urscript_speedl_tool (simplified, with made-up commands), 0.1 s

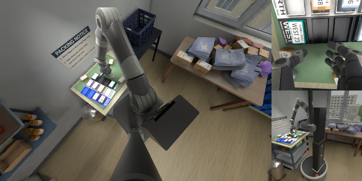R -300 895 525, 0 100 1, -85 -1 53, 58, tips 0 -42 176, 30 40 178, 0 40 178, -30 40 178. Base. Camera 984, 0 93 36, 100 0 0

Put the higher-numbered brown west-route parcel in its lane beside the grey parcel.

speedl(in_tool([-0.107, -0.221, 0.006, 0.03, 0.00, 0.15]), a=5)
rq_move(156)
set_thumb([0.000, 0.000, 0.000])
set_index([0.000, 0.000, 0.000])
set_middle([0.000, 0.000, 0.000])
set_ring([0.000, 0.000, 0.000])
set_base([0.000, 0.000, 0.00])
